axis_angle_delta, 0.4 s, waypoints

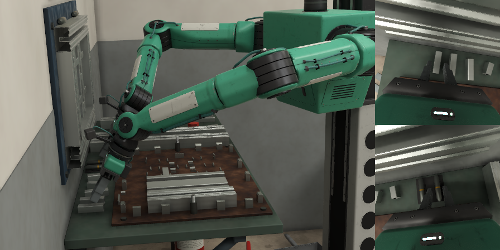R 705 -227 37, 56 -18 -81, -31 -95 0, 27. L 820 128 38, 50 -17 -85, -32 -95 0, 31. Base. Camera 1105 1434 563, -37 -89 -26, -92 40 -4

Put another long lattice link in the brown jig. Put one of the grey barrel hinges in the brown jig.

right position: 1.6 -0.6 -2.2; rotation: 0.16 -0.50 0.85 0.1
left position: 1.4 -0.5 -2.2; rotation: -0.07 -0.74 0.67 0.1
base: 0.0 0.0 0.0
